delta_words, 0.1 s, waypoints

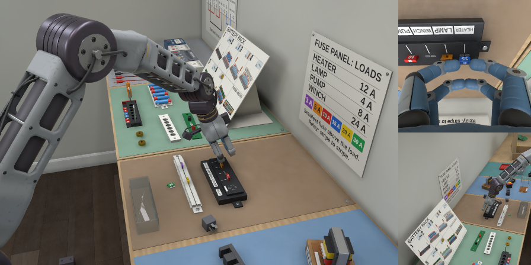R 74 631 909, 34 94 10, -27 -1 96, 13, tips 18 -14 131, 18 15 131, -18 6 131, -18 -6 130. Base. Camera 681, 0 52 85, 100 1 0

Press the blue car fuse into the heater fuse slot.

R down 4 tipnear 1 tipleft 5 close 13t500503498i500495498m500497499r500503498 B500500499
